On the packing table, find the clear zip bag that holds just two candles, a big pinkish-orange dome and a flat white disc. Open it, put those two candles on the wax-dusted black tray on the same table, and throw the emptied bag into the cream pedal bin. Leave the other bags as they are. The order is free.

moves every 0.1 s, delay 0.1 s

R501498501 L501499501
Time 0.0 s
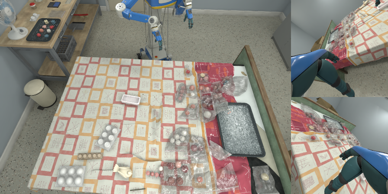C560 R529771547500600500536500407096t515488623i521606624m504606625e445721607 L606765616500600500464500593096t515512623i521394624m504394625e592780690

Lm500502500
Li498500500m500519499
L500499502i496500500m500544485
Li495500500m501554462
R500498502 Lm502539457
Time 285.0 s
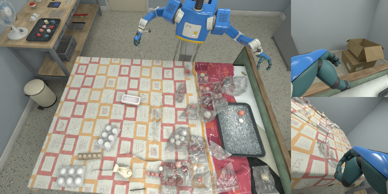C560 R477796574490598486441482421000t518539605i519551609m507545563e530768674 L752771475499572431400501503064t515493625i521414625m504414625e729778584

L529486544500489500500e495495527
L522489535501491500500
L510494517
hold
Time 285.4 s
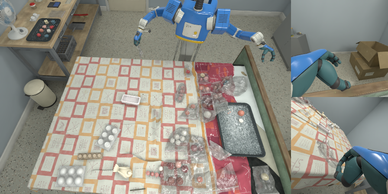C560 R477796574489598486441482421000t518539605i519551609m507545563e530768674 L763766491508572431401501489064t515493625i521414625m504414625e727776592

hold
hold
hold
hold
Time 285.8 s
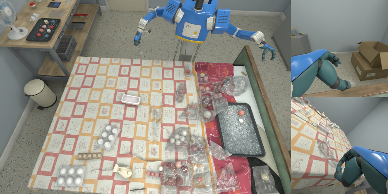C560 R477796574489598486441482421000t518539605i519551609m507545563e530768674 L763766491509572432401502489064t515493625i521414625m504414625e727776592

hold
hold
R499499500
R496498500
R490495499501501501500
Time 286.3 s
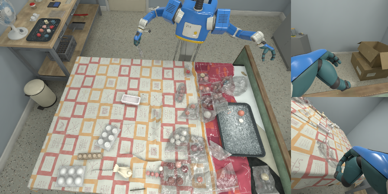C560 R476796574489598486441482421000t518539605i519551609m507545563e530768674 L763766491508572432401502489064t515493625i521414625m504414625e727776592

R482491498501502502500e488502492
R474488498502503502500e484504488
R467483498503504503500e480503484
R459478499504505504500e475501481
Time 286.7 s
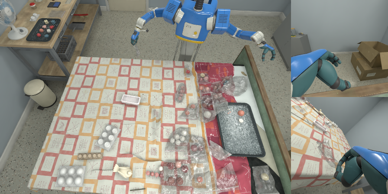C560 R468792574487598489439483422000t518539605i519551609m507545563e525769671 L763766491508572431401502489064t515493625i521414625m504414625e728776592

R454475502504506505500e474501478
R449471505505508505500e473501476
R446466509506509506500e471500471 L500499500
R445465514507510507500e473501469
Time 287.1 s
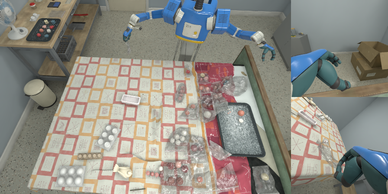C560 R444779577479598498432484428000t518539605i519551609m507545563e511769659 L763766491508572431401502489064t515493625i521414625m504414625e727776592

R445464519508512508500e474502466
R447466524510513508500e476503463
R450469529511513508500e479504461
R454475532512514508500e483507459
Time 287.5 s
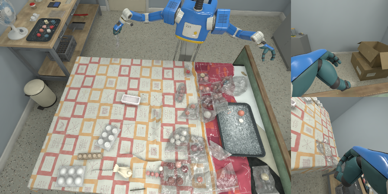C560 R422765588470594515422485439000t518539605i519551609m507545563e500770644 L763766491509572431401502489064t515493625i521414625m504414625e727776592

R459481534513515508500e487510456
R466489533513514507500e491513455
R472496530514513506500e495514454
R477502526515512506500e499515453
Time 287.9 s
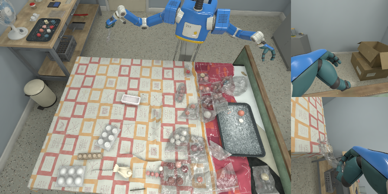C560 R408760601468588535413488452000t517539605i519551609m507545563e496773631 L763766491509572432401502489064t515493625i521414625m504414625e727776592

R481507520515511506500e503515452
R485512515514510505500e507516450
R488516509514508504500e511515447
R491518503515507504500e515513444
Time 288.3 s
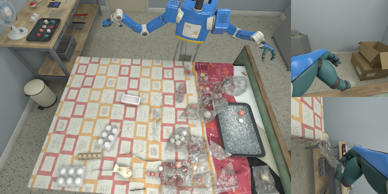C560 R400765610470576558407491464000t517539605i519551609m507545563e497781605 L763766490509572432401502489064t515493625i521414625m504414625e727776592

R494520495515506504500e518510442
R497521488514504503500e521506442
R499521481514502503500e523502443
R500519474514500503500e525498445
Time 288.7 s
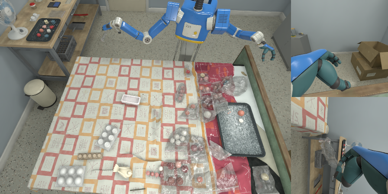C560 R398772608472565571405494468000t518539605i519551609m507545563e502783587 L763766490509572432401502489064t515493625i521414625m504414625e727776592

R502516467513498503500e525494450
R503513463512497503500e525491455
R504509461511496503500e523490462
R505505460509495502500e521489467
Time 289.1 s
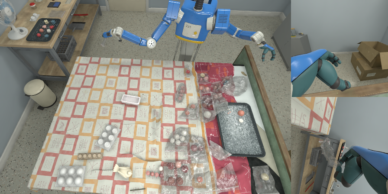C560 R398779595468551580407497465000t517539605i519551609m507545563e511780566 L763766490509572432401502489064t515493625i521414625m504414625e727776592

R505502462508495502500e518489472
R505500465506495502500e516490478
R505498469505495502500e513491482
R504496476504496501500e510492486
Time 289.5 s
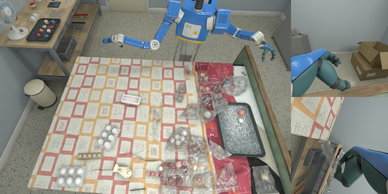C560 R400779577460540582410499457000t517539605i519551609m507545563e520775552 L763766490509572432401502489064t515493625i521414625m504414625e727776592

R503497482503497501500e507495490 L500499501
R502497490e504497495
R501499496500499500500
hold
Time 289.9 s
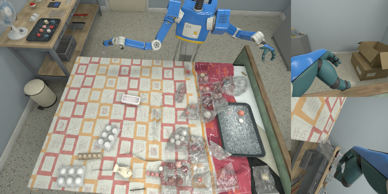C560 R400778572458537582411500454000t517539605i519551609m507545563e522773549 L763766490509572432401502489064t515493625i521414625m504414625e727776592

hold
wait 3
R499499501
hold
R499499501
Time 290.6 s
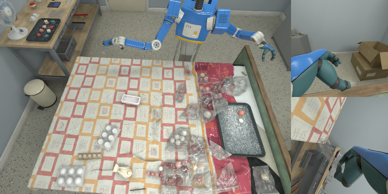C560 R400778571457538582411500454000t517539605i519551609m507545563e522773549 L763766490509572432401502489064t515493625i521414625m504414625e727776592

hold
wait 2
B500499500
B500495501
B500491502
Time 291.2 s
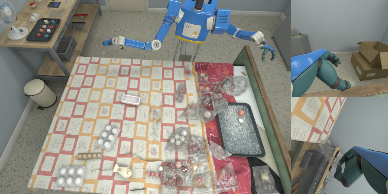C560 R400778571457538582411500454000t517539605i519551609m507545563e521773549 L763766490508572432401502489064t515493625i521414625m504414625e727776592

R498501502 B501486503
B501482503
B501477504
B501473505
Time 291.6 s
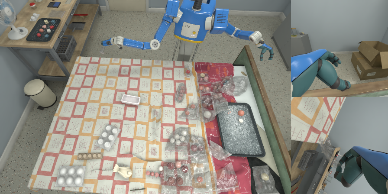C560 R394778572456538582412500453000t517539605i519551609m507545563e514773551 L758766493509573432401501489064t515493625i521414625m504414625e720776596

B502469505
B502466506
B502462507
B502458507
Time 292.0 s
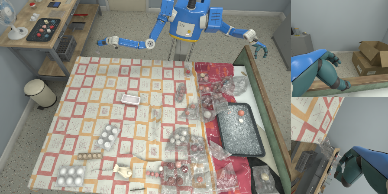C560 R382778572455538581412500452000t517539605i519551609m507545563e502773554 L747766501510572432401502487064t515493625i521414625m504414625e706776602

B502454508
B502450509
B503447509
B503444510
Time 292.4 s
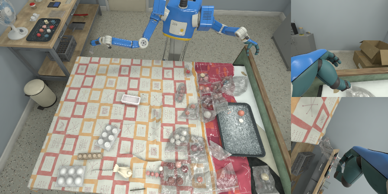C560 R366778573453538580414500450000t517539605i519551609m507545563e488773557 L733767509512572432401501485064t515493625i521414625m504414625e692776609

B503441511
B503439511
B504436511
B504433512
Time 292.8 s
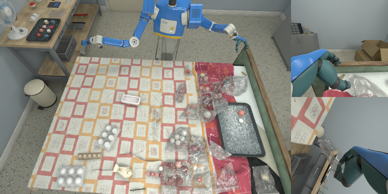C560 R344778573451538579415500447000t518539605i519551609m507545563e466773561 L712766521514572432402502482064t515493625i521414625m504414625e668776619

B504431512
B504430512
B504428513
B504427513
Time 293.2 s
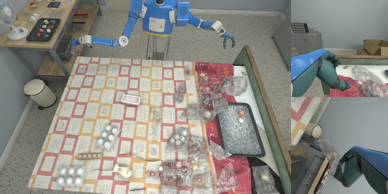C560 R313779573448538577417500444000t518539605i519551609m507545563e433773566 L684766535517572433403502478064t515493625i521414625m504414625e633776633

B504425513
B504424514
B504423514
B504422514
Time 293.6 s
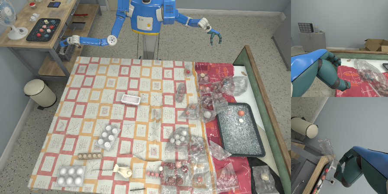C560 R285778571445538574420500440000t518539605i519551609m507545563e405773568 L656766548519572434404502474064t515493625i521414625m504414625e601776644

B504422514
B504423513
B504424513
B505424514
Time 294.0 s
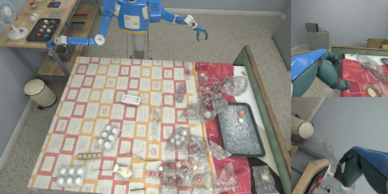C560 R258779569442538572422500438000t518539605i519551609m507545563e382773570 L630766559522572434404502470064t515493625i521414625m504414625e576776652

B505424514
B504425513
B504427513
B504428513
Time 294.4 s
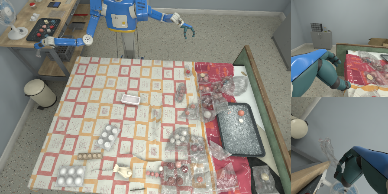C560 R230779564439538570424500435000t518538605i519551609m507545563e353773571 L602766570524572435406502467064t515493625i521414625m504414625e543776660

B504431512
B503432512
B503434512
B503437511
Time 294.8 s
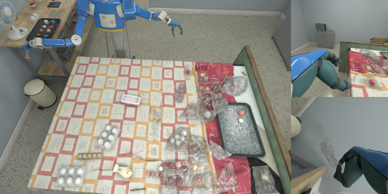C560 R202779559437538568427500432000t518538605i519550608m507545563e326773571 L574766579527572436407502463064t515493625i521414625m504414625e513776667

B504439510
B503442510
B503445510
B503449509
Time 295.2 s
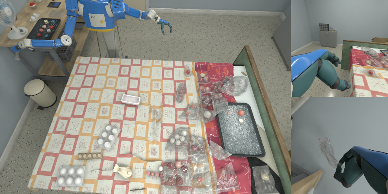C560 R179779555435538566429500430000t518538605i519550608m507545563e302773570 L550766586529572437408502460064t515493625i521414625m504414625e486776672

B503451509
B502455508
B502459507
B502462507
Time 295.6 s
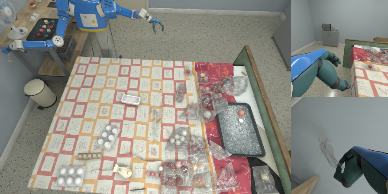C560 R160779550433538564431500428000t518538605i519550608m507545563e283773568 L530766591530572438409502458064t515493625i521414625m504414625e464776675

B502466506
B501471505
B501474505
B501479504
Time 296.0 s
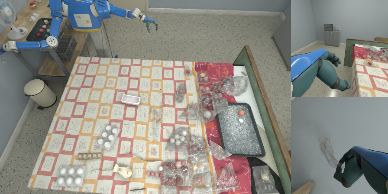C560 R146779546432538563432500426000t518538605i519550608m507545563e268773567 L515766594532572439410502456064t515493625i521414625m504414625e446776678

B501483503
B500487502
B500491501
hold
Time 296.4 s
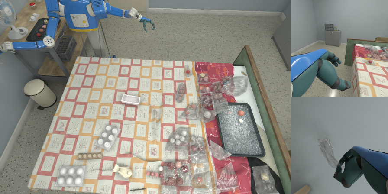C560 R141779545431538562433500426000t518538605i519550608m507545563e263773566 L510766596532572439411502455064t515493625i521414625m504414625e441776679

hold
hold
hold
hold
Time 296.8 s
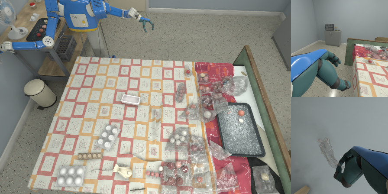C560 R140779545431538562433500426000t518538605i519550608m507545563e262773566 L509766596532572439411502455064t515493625i521414625m504414625e440776679

hold
hold
B506498505
B519494517
